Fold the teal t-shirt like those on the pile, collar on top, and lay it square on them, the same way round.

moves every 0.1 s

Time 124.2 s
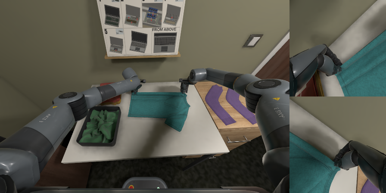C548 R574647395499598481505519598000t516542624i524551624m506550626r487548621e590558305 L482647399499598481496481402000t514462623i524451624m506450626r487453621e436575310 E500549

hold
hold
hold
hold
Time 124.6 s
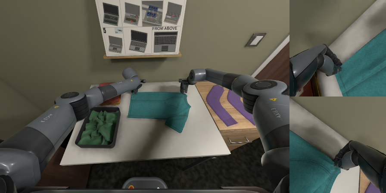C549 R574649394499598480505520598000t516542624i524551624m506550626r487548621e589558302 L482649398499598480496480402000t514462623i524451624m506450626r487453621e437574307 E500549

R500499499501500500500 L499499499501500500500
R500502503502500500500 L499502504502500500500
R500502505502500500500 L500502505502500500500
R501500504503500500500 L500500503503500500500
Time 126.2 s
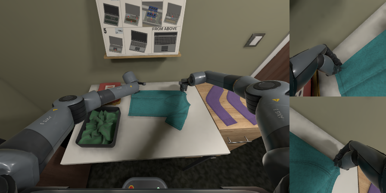C549 R575649399500600497505503600000t515542624i524551624m506550626r487548621e591558301 L482649403500600497496497400000t514462623i524451624m506450626r487453621e434577306 E500549

L500500500
hold
Rt507536481i498481491 L500500500r500499500
R501500501t505524488i499490494m500494495r500505500 Lt505475489i499512494m500506495r499494501
R501501501t502500498i501508501m500509500r499510500 L500501501t503496497i501494500m500492498r499486501
R500502501t501484500i501514501m500514500r498519500 L500502502t502512500i502483501m500483499r499484500
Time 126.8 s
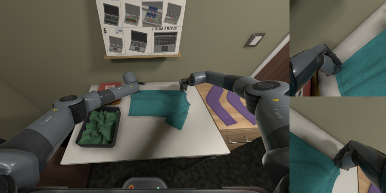C549 R575649400500600497505503600000t516543623i524553624m506553625r487552621e591558301 L482649403500600497496497400000t515461623i524449625m506447625r487447622e435577306 E500549

R500502502t501480500i502517500m500518500r499514500 L500502502t502515501i502481500m500486499r499484499
R500502502t500482501i501513500m500512499 L500502502t501516501i502483499m500487500
R500502501t500492500i501506500m500506499r500505500 L500501502t501506500i501493499m500495500
R500502501t500498500i500501500 L500501502t500501500i500499500
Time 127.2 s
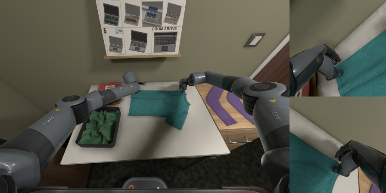C549 R575650400500600497505503600030t517524623i526570625m506569625r486566621e590560302 L482650404500600497496497400030t517476623i526429624m506431624r485431621e436577306 E500549

R500501501r500503500
R500501501m500499500 Li500502500
L501500500i500501500
hold
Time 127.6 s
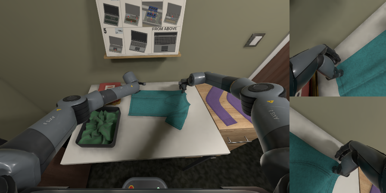C549 R575651401500600497505503600029t517524623i526569625m506569624r485569621e589561302 L482651405500600497496497400029t517476623i526431624m506431624r485431621e437577306 E500549

L500500500
R500499500 L500499500
R500497500501500500500 L500497500501500500500
R500494499502500500500 L500494499502500500500
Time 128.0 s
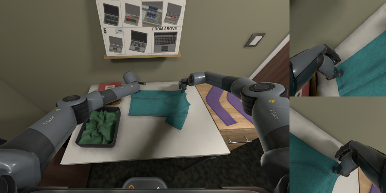C549 R575650401500600498505502600029t517524623i526569625m506569624r485569621e590560302 L483650405500600498496498400029t517476623i526431625m506431624r485431621e437577306 E500549

R500492499503500500500 L500493499502500500500
R500492498503500500500 L500492499502500499500
R500492499503500500500 L499491499503500499500
R500491500503500500500 L500491498503500500500
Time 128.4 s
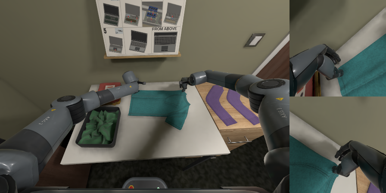C549 R575647401500600502505498600029t517524623i526569625m506569624r485569621e592556301 L483646405500600502496502400028t517476623i526431625m506431624r485431621e433577306 E500549

R500490499503500500500 L499491499503500500500
R499490499504499500500 L500491499504500500500
R500490498504499500500 L500491498504500500500
R499491497503500500500 L500492497503500499500
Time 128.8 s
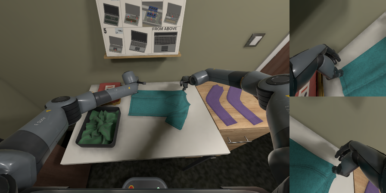C549 R575643400500600507504493600029t517524623i526569625m506569624r485569621e595551300 L483643404500600507496507400028t517476623i526431625m506431624r485431621e429577305 E500549

R497490492 L499492493e488496499
R493491484 L499492487500500500500
R489490475 L499492479
R486490466499500500500 L498493472
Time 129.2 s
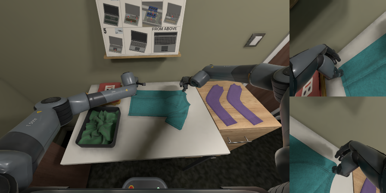C549 R572638392500600509504491600029t517524623i526569625m506569624r485569621e597542298 L482639397501600508496508400028t517476623i526431625m506431624r485431621e422576303 E500549

R484491460 L497493467499500500500
R483494458498500500500 L498495466
R484497460 L499497468e479499490
R485500462 L499499471498500500500
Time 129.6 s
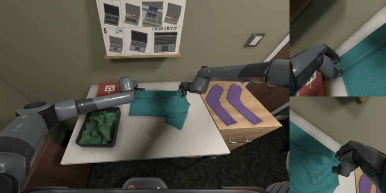C549 R565636377500600508504492600029t517524623i526569625m506569624r485569621e603533293 L481637385501600508496508400028t517476623i526431625m506431624r485431621e411576298 E500549

R486501465 L498501474
R488503465498500500500 L498502475
R488504467 L499503476499500500500
R488505467 L499504476
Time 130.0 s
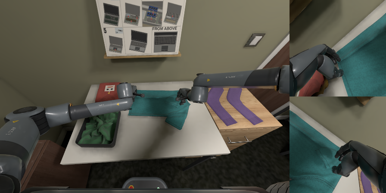C549 R560636362500600507504493600029t517524623i526569625m506569624r485569621e607532288 L481638374500600507496507400028t517476623i526431625m506431624r485431621e405577294 E500549

R490506468498500500500e504498495 L498505478499500500500
R490508469e504501496 L498506479
R490508471e503504497 L499507480498500500500
R491509471 L499507481
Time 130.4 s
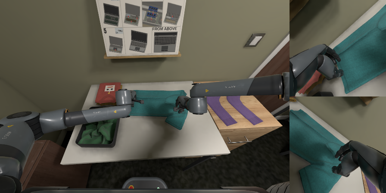C549 R554640347500600506504494600029t517524623i526569625m506569624r485569621e610532285 L480640363500600505496505400028t517476623i526431625m506431624r485431621e402579290 E500549

R492509473499500500500 L499507482
R493509475 L499508483e494500494
R493509477499500500500 L499508485499500500500e495500495
R494509479 L499507486
